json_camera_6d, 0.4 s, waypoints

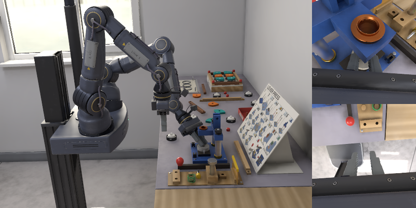R 33 91 1341, 5 94 34, -4 34 -94, 24. L 217 180 1546, 56 76 -33, -73 27 -62, 17. Base. Camera 772, -5 -94 -34
{"right": {"position": [0.033, 0.091, 1.341], "rotation": [0.998, -0.033, -0.050, -0.036, 0.344, -0.938], "gripper": 0.024}, "left": {"position": [0.217, 0.180, 1.546], "rotation": [0.384, -0.593, -0.708, -0.732, 0.271, -0.624], "gripper": 0.017}, "base": [0.000, 0.000, 0.000]}

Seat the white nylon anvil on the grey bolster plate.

{"right": {"position": [0.033, 0.091, 1.341], "rotation": [0.998, -0.034, -0.050, -0.036, 0.343, -0.939], "gripper": 0.024}, "left": {"position": [0.216, 0.179, 1.547], "rotation": [0.381, -0.599, -0.705, -0.732, 0.270, -0.625], "gripper": 0.028}, "base": [0.000, 0.000, 0.000]}
